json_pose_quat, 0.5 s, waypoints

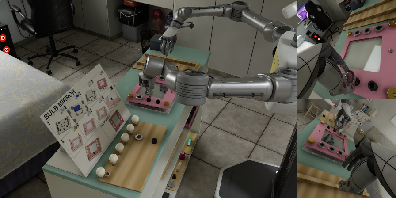R 696 -251 947, 6 16 -98, 30 94 17, 36, tips 14 25 134, 26 77 136, 6 76 135, -11 44 71. L 678 125 913, 0 1 -100, -66 75 0, 21, tips 14 -22 134, 16 -71 135, 7 -47 73, -11 -45 65. Base. Camera 243 1255 1740, 29 -76 -59, -93 -36 -1
{"right": {"position": [0.696, -0.251, 0.947], "rotation": [0.017, 0.153, 0.984, 0.085], "gripper": 0.036, "thumb": [0.014, 0.025, 0.134], "index": [0.026, 0.077, 0.136], "middle": [0.006, 0.076, 0.135], "ring": [-0.011, 0.044, 0.071]}, "left": {"position": [0.678, 0.125, 0.913], "rotation": [0.001, -0.351, 0.937, 0.002], "gripper": 0.021, "thumb": [0.014, -0.022, 0.134], "index": [0.016, -0.071, 0.135], "middle": [0.007, -0.047, 0.073], "ring": [-0.011, -0.045, 0.065]}, "base": [0.000, 0.000, 0.000]}

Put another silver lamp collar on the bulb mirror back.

{"right": {"gripper": 0.037, "thumb": [0.014, 0.024, 0.134], "middle": [0.006, 0.077, 0.136]}, "left": {"position": [0.677, 0.125, 0.891], "rotation": [0.000, -0.345, 0.939, 0.001], "gripper": 0.006, "thumb": [0.014, -0.027, 0.133], "index": [0.016, -0.067, 0.134]}}
